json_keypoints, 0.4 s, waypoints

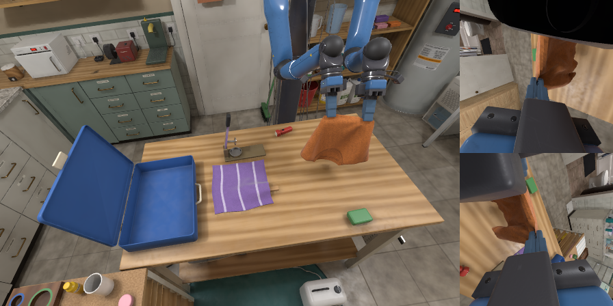R 600 -128 327, 62 -6 -78, 75 -23 62, 3. L 636 -11 315, 60 -16 -79, -75 23 -62, 2. Base. Camera 1151 -527 837, -66 3 -75, 14 99 -8
{"right": {"points": [525.2, -120.5, 420.7, 590.8, -125.6, 319.7, 608.2, -130.9, 333.9]}, "left": {"points": [564.3, 9.2, 409.1, 627.6, -7.9, 308.0, 644.4, -13.1, 321.9]}, "base": [0.0, 0.0, 0.000]}

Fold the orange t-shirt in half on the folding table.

{"right": {"points": [550.4, -125.0, 427.6, 621.0, -127.0, 330.1, 636.9, -128.7, 343.9]}, "left": {"points": [563.7, 0.3, 415.8, 634.7, -5.3, 318.7, 649.9, -6.8, 332.0]}, "base": [0.0, 0.1, 0.000]}
